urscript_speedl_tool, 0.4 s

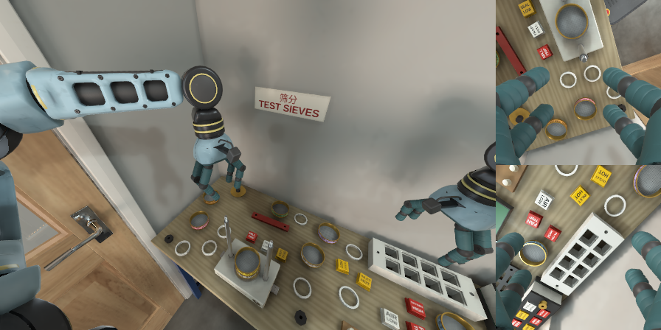R 406 352 199, 0 100 0, -12 0 99, 88, tips 19 -52 132, 19 52 132, -19 52 132, -19 -52 132. L -64 288 289, 9 99 -13, -78 -1 -62, 42, tips 19 27 131, 19 -31 132, -19 -31 131, -19 31 132. Base. Camera 661, 0 61 79, 100 0 0

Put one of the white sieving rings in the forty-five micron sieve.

speedl(in_tool([-0.118, -0.114, 0.160, 0.01, -0.02, -0.50]), a=5) # right
rq_move(63) # right
set_thumb([0.000, -0.001, -0.002]) # right
set_index([0.000, 0.004, -0.003]) # right
set_middle([0.000, 0.004, -0.003]) # right
set_ring([0.000, -0.006, -0.003]) # right
speedl(in_tool([-0.172, -0.069, 0.099, 0.05, 0.32, -0.23]), a=5) # left
rq_move(229) # left
set_thumb([0.000, -0.020, 0.000]) # left
set_index([0.000, 0.034, 0.000]) # left
set_middle([0.000, 0.032, 0.000]) # left
set_ring([0.000, -0.032, 0.000]) # left
set_base([0.000, 0.000, 0.000])
